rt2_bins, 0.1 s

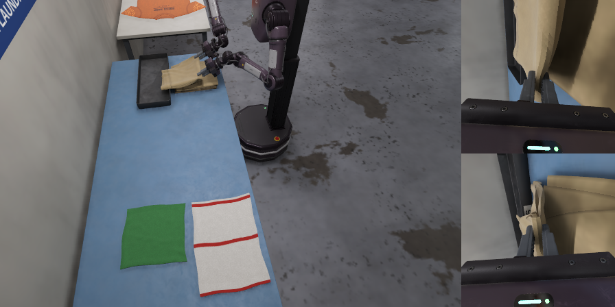R 489 -103 91, 88 -1 -48, -48 0 -88, 12. L 490 89 91, 88 0 -48, -48 1 -88, 9. Base. Camera 558 1488 1105, -11 -59 -80, -98 19 0

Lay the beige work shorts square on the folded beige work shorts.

0 123 128 125 128 125 128 246 123 128 125 128 127 128 245 128 128 128
